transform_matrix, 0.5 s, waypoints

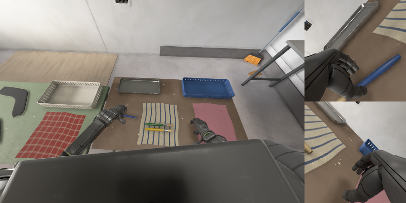R 268 -272 72, 18 0 -98, 98 -1 18, 45, tips 12 10 104, 18 68 106, 3 68 105, -10 69 102, -23 70 91. L 410 167 38, 2 0 -100, -96 27 -2, 36, tips 13 -15 105, 17 -64 106, 4 -63 105, -10 -64 103, -24 -66 92. Base. Head -5 60. Camera 117 -6 692, 50 -4 -87, -8 -100 0
right matrix: 0.008 0.984 0.176 0.268 1.000 -0.008 0.001 -0.272 0.003 0.176 -0.984 0.072; gripper: 0.045; thumb: 0.012 0.010 0.104; index: 0.018 0.068 0.106; middle: 0.003 0.068 0.105; ring: -0.010 0.069 0.102; little: -0.023 0.070 0.091
left matrix: -0.272 -0.962 0.017 0.410 -0.962 0.272 -0.005 0.167 0.000 -0.018 -1.000 0.038; gripper: 0.036; thumb: 0.013 -0.015 0.105; index: 0.017 -0.064 0.106; middle: 0.004 -0.063 0.105; ring: -0.010 -0.064 0.103; little: -0.024 -0.066 0.092
base: 0.000 0.000 0.000
head: -0.083 1.050

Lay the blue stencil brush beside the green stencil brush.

right matrix: 0.006 0.984 0.179 0.267 1.000 -0.006 -0.002 -0.272 -0.001 0.179 -0.984 0.072; gripper: 0.044; thumb: 0.012 0.011 0.104; ring: -0.010 0.068 0.102
left matrix: -0.271 -0.962 0.017 0.410 -0.962 0.271 -0.003 0.168 -0.002 -0.018 -1.000 0.021; gripper: 0.024; thumb: 0.013 -0.021 0.105; index: 0.017 -0.057 0.106; middle: 0.004 -0.058 0.105; ring: -0.010 -0.058 0.102; little: -0.023 -0.062 0.092
